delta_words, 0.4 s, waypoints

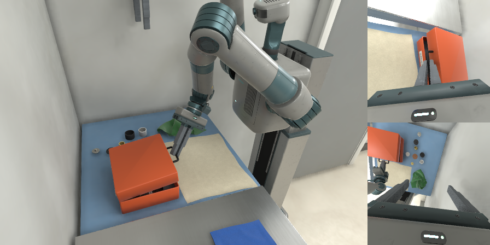R -169 235 1068, 0 100 0, -39 0 92, 128. L -21 626 701, -40 76 -51, -76 -58 -28, 8. Base. Camera 749, 1 57 82, 100 -2 0

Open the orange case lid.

R right 0 L left 22 up 59 near 8 cw 1 close 1 B500500500
